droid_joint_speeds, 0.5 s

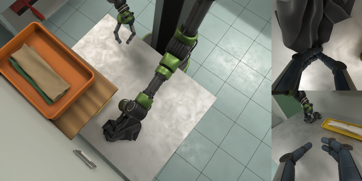R joints -9 -41 124 66 -70 24, 313 -39 1008, 69 47 -54, 57 -82 0, 24, tips 0 -21 145, 12 20 146, -12 20 147. L joints 6 17 64 37 -84 83, 564 213 853, 0 6 -100, 7 -100 -6, 0, tips 0 6 145, 12 2 145, -12 -4 146. Torso joints 773. Base. Camera 726 415 2141, -21 -19 -96, -66 75 0

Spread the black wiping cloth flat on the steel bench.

[0.00, 0.00, 0.00, 0.00, 0.00, 0.00, 0.81, 0.000, 0.000, 0.000, 0.000, 0.000, 0.000, 0.000, 0.000, 0.000, 0.00, -0.03, 0.13, 0.00, -0.08, 0.06, 1.00, 0.000, 0.000, 0.000, 0.000, -0.002, 0.001, 0.000, 0.000, 0.000, 0.000, 0.000, 0.000, 0.000]
